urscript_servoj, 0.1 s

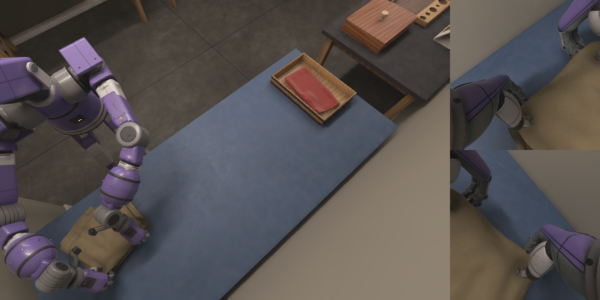R joints 87 36 -57 60 65 -69 -6, 631 -261 56, -24 -10 -97, 89 38 -26, 25, tips 15 26 125, 21 66 126, 4 66 125, -12 66 122. L joints 107 -1 -99 59 65 -69 72, 585 -83 57, -26 -3 -97, -96 -9 26, 25, tips 15 -26 125, 21 -66 125, 4 -66 125, -12 -66 121. Torso joints 430. Base. Camera 872 207 1059, -31 22 -92, 63 77 -3
servoj([1.5267, 0.6274, -0.9962, 1.0505, 1.1362, -1.2052, -0.1089]) # right
rq_move(188) # right
set_thumb([0.015, 0.026, 0.125]) # right
set_index([0.021, 0.066, 0.126]) # right
set_middle([0.004, 0.066, 0.125]) # right
set_ring([-0.012, 0.066, 0.122]) # right
servoj([1.8594, -0.0144, -1.7341, 1.0275, 1.1373, -1.2071, 1.2618]) # left
rq_move(189) # left
set_thumb([0.015, -0.026, 0.125]) # left
set_index([0.021, -0.066, 0.125]) # left
set_middle([0.004, -0.066, 0.125]) # left
set_ring([-0.012, -0.066, 0.121]) # left
set_torso([0.430])
set_base([0.000, 0.000, 0.0000])

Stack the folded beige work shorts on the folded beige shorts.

servoj([1.5312, 0.6246, -0.9955, 1.0468, 1.1364, -1.2082, -0.1102]) # right
rq_move(172) # right
set_thumb([0.016, 0.024, 0.125]) # right
set_index([0.021, 0.069, 0.126]) # right
set_middle([0.004, 0.070, 0.125]) # right
set_ring([-0.012, 0.069, 0.122]) # right
servoj([1.8604, -0.0170, -1.7317, 1.0209, 1.1390, -1.2077, 1.2569]) # left
rq_move(169) # left
set_thumb([0.015, -0.024, 0.125]) # left
set_index([0.021, -0.071, 0.125]) # left
set_middle([0.004, -0.070, 0.125]) # left
set_ring([-0.012, -0.071, 0.121]) # left
set_base([0.000, 0.000, 0.0001])
